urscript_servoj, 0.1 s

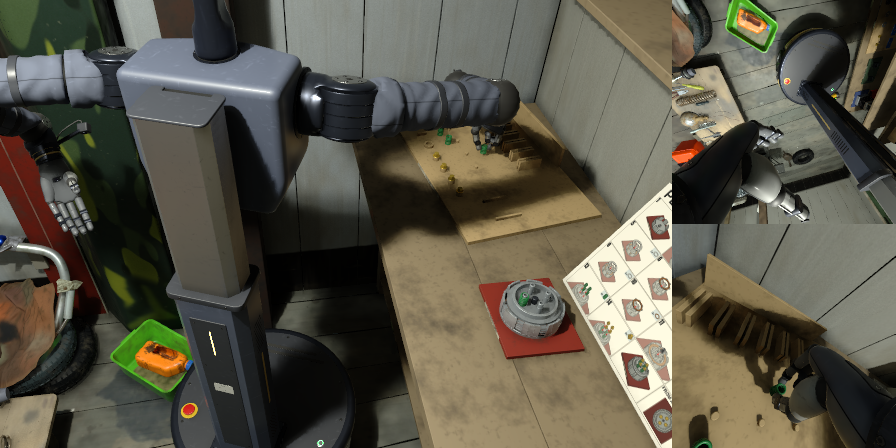R joints 72 55 -98 75 -133 75 -69, 579 -492 844, 1 0 -100, 25 -97 0, 5, tips 15 32 124, 16 59 125, 7 44 71, -10 40 62, -21 39 56. L joints 75 122 -126 118 105 -81 37, 12 376 912, -63 -77 -9, -1 -11 99, 96, tips 15 12 123, 21 -106 124, 4 -106 125, -13 -107 122, -28 -104 102. Torso joints 731. Base. Camera -802 -437 1798, 70 19 -69, 25 -97 -1
servoj([1.2623, 0.9545, -1.7051, 1.3081, -2.3152, 1.3060, -1.2121]) # right
rq_move(243) # right
set_thumb([0.015, 0.032, 0.124]) # right
set_index([0.016, 0.059, 0.125]) # right
set_middle([0.007, 0.044, 0.071]) # right
set_ring([-0.010, 0.040, 0.062]) # right
set_little([-0.021, 0.039, 0.056]) # right
servoj([1.3143, 2.1365, -2.2006, 2.0650, 1.8412, -1.4216, 0.6470]) # left
rq_move(0) # left
set_thumb([0.015, 0.012, 0.123]) # left
set_index([0.021, -0.106, 0.124]) # left
set_middle([0.004, -0.106, 0.125]) # left
set_ring([-0.013, -0.107, 0.122]) # left
set_little([-0.028, -0.104, 0.102]) # left
set_torso([0.731])
set_base([0.000, 0.000, 0.0000])

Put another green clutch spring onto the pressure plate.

servoj([1.2945, 0.9794, -1.6952, 1.3480, -2.3049, 1.3442, -1.2294]) # right
rq_move(255) # right
set_thumb([0.016, 0.042, 0.121]) # right
set_index([0.018, 0.050, 0.122]) # right
set_middle([0.007, 0.044, 0.069]) # right
set_ring([-0.010, 0.040, 0.060]) # right
set_little([-0.020, 0.039, 0.055]) # right
set_base([0.000, 0.000, 0.0001])
